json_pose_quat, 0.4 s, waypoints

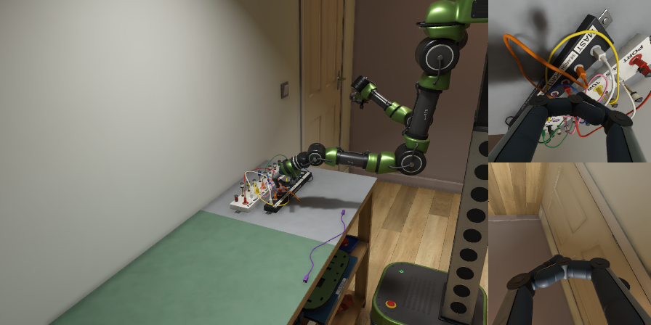R 533 -502 1064, 56 -65 -52, 83 48 28, 0, tips 0 -18 146, 12 -22 97, -12 20 146. L 615 320 884, 46 -21 -86, 79 55 29, 0, tips 0 17 146, 12 21 97, -12 -20 147. Base. Camera -47 1650 1624, 50 -78 -39, -86 -51 -7
{"right": {"position": [0.533, -0.502, 1.064], "rotation": [0.474, 0.493, 0.719, -0.127], "gripper": 0.000, "thumb": [0.000, -0.018, 0.146], "index": [0.012, -0.022, 0.097], "middle": [-0.012, 0.020, 0.146]}, "left": {"position": [0.615, 0.320, 0.884], "rotation": [0.260, 0.475, 0.841, 0.023], "gripper": 0.000, "thumb": [0.000, 0.017, 0.146], "index": [0.012, 0.021, 0.097], "middle": [-0.012, -0.020, 0.147]}, "base": [0.000, 0.000, 0.000]}

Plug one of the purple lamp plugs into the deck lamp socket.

{"right": {"index": [0.012, -0.021, 0.097], "middle": [-0.012, 0.020, 0.147]}, "left": {"position": [0.590, 0.342, 0.968], "rotation": [0.329, 0.370, 0.868, -0.044], "index": [0.012, 0.021, 0.098]}}
